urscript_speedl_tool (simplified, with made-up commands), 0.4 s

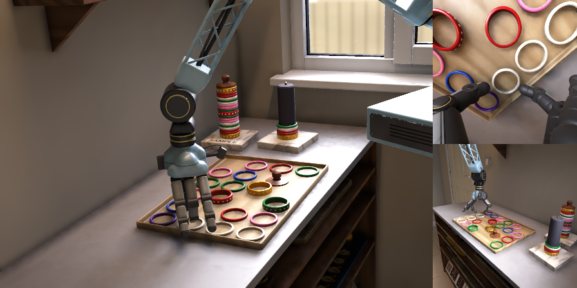R -113 628 1324, 0 100 0, 21 0 -98, 57, tips 0 -41 165, 30 124 157, 0 39 167, -30 123 159. Camera 671, -3 33 94, 100 8 0

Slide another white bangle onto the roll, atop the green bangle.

speedl(in_tool([0.008, 0.007, 0.044, -0.03, 0.00, 0.00]), a=5)
rq_move(159)
set_thumb([0.000, 0.000, 0.000])
set_index([0.000, 0.000, 0.000])
set_middle([0.000, 0.000, 0.000])
set_ring([0.000, 0.000, 0.000])
